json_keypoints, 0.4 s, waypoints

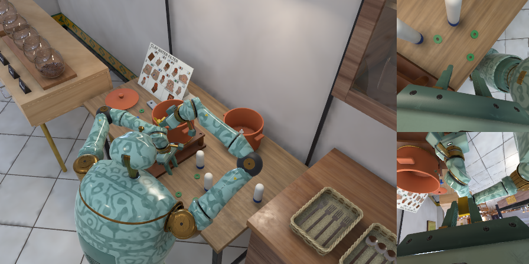R 427 55 450, 0 71 -70, -100 1 0, 25. L 429 40 140, -3 -32 -95, -99 -12 7, 46. Base. Camera -351 -602 1429, 59 37 -72, 52 -85 -1
{"right": {"points": [426.4, -30.3, 533.4, 449.2, 55.3, 449.5, 404.5, 55.6, 449.6]}, "left": {"points": [431.9, 77.6, 253.6, 396.2, 35.7, 142.0, 461.4, 43.5, 137.6]}, "base": [0.0, 0.0, 0.000]}

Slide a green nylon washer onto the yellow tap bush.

{"right": {"points": [426.4, -30.7, 533.3, 444.2, 55.1, 449.6, 409.5, 55.4, 449.6]}, "left": {"points": [394.8, -22.9, 167.0, 359.7, -14.6, 47.9, 424.2, -1.3, 48.0]}}
